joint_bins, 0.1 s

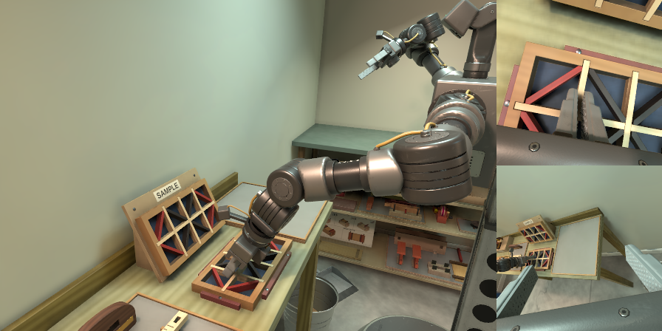R joints 127 43 -59 143 -73 10 14, 389 -111 452, 56 60 -57, 42 -80 -42, 110. L joints 107 94 -125 96 -43 -8 -82, 431 671 25, 49 8 -87, 17 -99 0, 7. Torso joints 727. Camera 32 1214 509, 52 -79 -32, -83 -55 2

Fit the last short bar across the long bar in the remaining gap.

128 128 128 128 128 128 128 255 129 129 130 129 126 128 128 0 128
